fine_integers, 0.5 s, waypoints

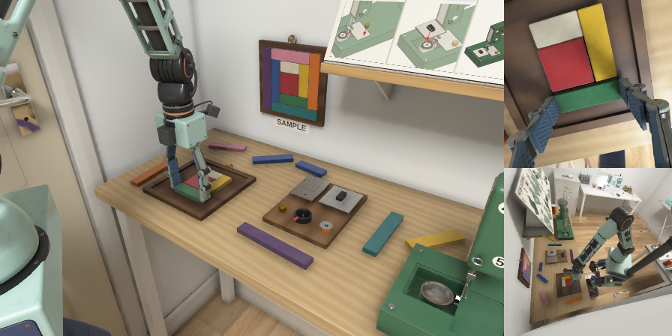R 353 275 791, 0 1 -100, 47 -88 -1, 83. Base. Camera 202 -432 1248, 35 79 -51, 91 -42 -3
35276,27499,79084,-30440,-7533,-13,8273,0,0,0

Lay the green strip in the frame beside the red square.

35614,27656,78825,-30435,-7540,-36,7686,8,-13,0
